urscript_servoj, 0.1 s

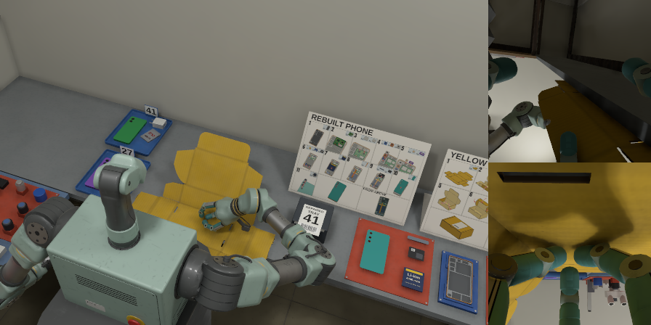R joints 53 33 -72 98 -110 61 64, 463 2 820, 0 71 -70, -87 34 35, 11, tips 0 -12 145, 11 7 145, -13 8 146. L joints -19 31 -8 110 -100 67 25, 296 123 751, 27 -91 -31, 70 41 -59, 97, tips 0 58 146, 50 -29 146, -46 -28 147. Torso joints 361. Base. Camera -510 -423 2151, 68 21 -71, 35 -93 6
servoj([0.9217, 0.5831, -1.2534, 1.7189, -1.9247, 1.0687, 1.1095]) # right
rq_move(236) # right
set_thumb([0.000, -0.012, 0.145]) # right
set_index([0.011, 0.007, 0.145]) # right
set_middle([-0.013, 0.008, 0.146]) # right
servoj([-0.3318, 0.5446, -0.1316, 1.9115, -1.7473, 1.1762, 0.4412]) # left
rq_move(80) # left
set_thumb([0.000, 0.058, 0.146]) # left
set_index([0.050, -0.029, 0.146]) # left
set_middle([-0.046, -0.028, 0.147]) # left
set_torso([0.361])
set_base([0.000, 0.000, 0.0000])

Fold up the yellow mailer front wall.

servoj([0.9103, 0.5712, -1.2633, 1.6969, -1.9267, 1.0652, 1.1003]) # right
rq_move(194) # right
set_thumb([0.000, -0.034, 0.152]) # right
set_index([0.024, 0.006, 0.149]) # right
servoj([-0.2966, 0.6134, -0.1349, 2.0427, -1.8581, 1.2648, 0.8966]) # left
rq_move(74) # left
set_thumb([0.000, 0.059, 0.147]) # left
set_index([0.051, -0.029, 0.146]) # left
set_middle([-0.052, -0.030, 0.146]) # left
set_torso([0.360])
set_base([0.000, 0.000, -0.0002])
